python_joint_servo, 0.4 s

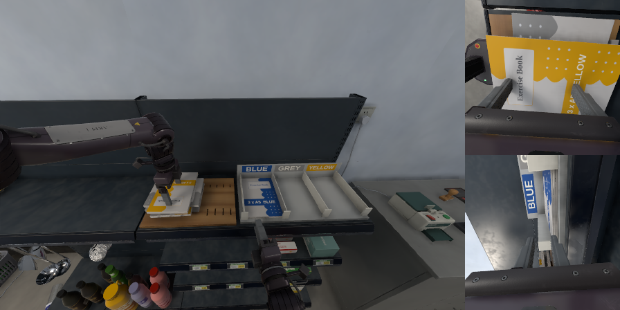R joints -2 42 -71 126 68 -11 -82, 428 -104 1089, 99 11 -5, -5 0 -100, 26. L joints 115 29 -125 80 -72 25 45, 568 210 1126, 0 0 -100, 100 -6 0, 100. Torso joints 867. Base. Camera 142 -4 1595, 82 -4 -58, -4 -100 0
right.servo_j([-0.031, 0.728, -1.245, 2.203, 1.187, -0.188, -1.429])
right.gripper.move(0.026)
left.servo_j([2.014, 0.506, -2.175, 1.401, -1.260, 0.441, 0.788])
left.gripper.move(0.100)
torso.move(0.867)
base.move(0.000, 0.000, 0.000)

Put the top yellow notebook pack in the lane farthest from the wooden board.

right.servo_j([-0.006, 0.670, -1.284, 2.198, 1.121, -0.172, -1.475])
left.servo_j([2.076, 0.505, -2.268, 1.460, -1.183, 0.481, 0.309])
torso.move(0.866)
